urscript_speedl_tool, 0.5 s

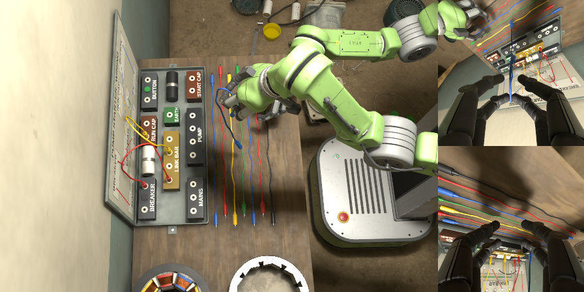R 91 1189 532, -42 87 -26, 52 0 -85, 35, tips 18 -26 147, 18 25 147, -18 26 147, -18 -25 147. L 16 901 430, -44 86 24, -48 0 -88, 22, tips 18 19 147, 18 -19 147, -18 -8 144, -18 8 144. Base. Camera 1274, -2 94 33, 100 2 0

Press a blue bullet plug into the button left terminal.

speedl(in_tool([0.000, 0.000, 0.000, 0.00, 0.00, 0.00]), a=5) # right
rq_move(183) # right
set_thumb([0.000, 0.000, 0.000]) # right
set_index([0.000, 0.000, 0.000]) # right
set_middle([0.000, 0.000, 0.000]) # right
set_ring([0.000, 0.000, 0.000]) # right
speedl(in_tool([0.034, -0.002, 0.005, 0.00, 0.00, 0.00]), a=5) # left
rq_move(211) # left
set_thumb([0.000, 0.000, 0.000]) # left
set_index([0.000, 0.000, 0.000]) # left
set_middle([0.000, 0.000, 0.000]) # left
set_ring([0.000, 0.000, 0.000]) # left
set_base([0.000, 0.000, 0.000])
